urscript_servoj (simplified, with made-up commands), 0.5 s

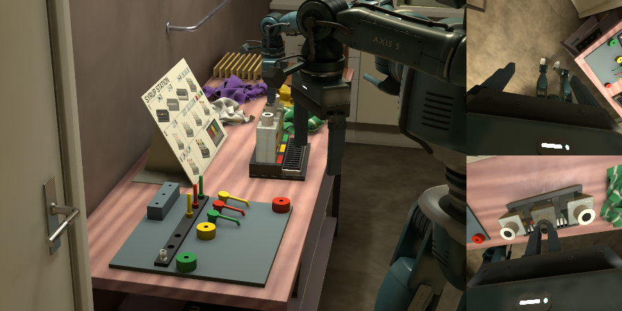R joints 81 115 -97 72 -82 77 -16, 133 -735 199, 0 0 -100, -48 -88 0, 14. L joints 126 43 -104 98 117 -98 53, 436 202 438, 0 0 -100, 0 -100 0, 110. Torso joints 462. Base. Camera 909 1178 884, -30 -87 -39, -95 33 0
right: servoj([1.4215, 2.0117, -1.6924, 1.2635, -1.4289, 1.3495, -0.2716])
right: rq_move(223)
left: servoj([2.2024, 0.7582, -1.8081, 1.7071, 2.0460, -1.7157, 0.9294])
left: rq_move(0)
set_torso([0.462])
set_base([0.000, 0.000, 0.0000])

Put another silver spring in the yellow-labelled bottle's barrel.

right: servoj([1.4241, 2.0025, -1.7262, 1.2562, -1.4184, 1.3191, -0.2746])
right: rq_move(238)
set_base([0.000, 0.000, 0.0002])
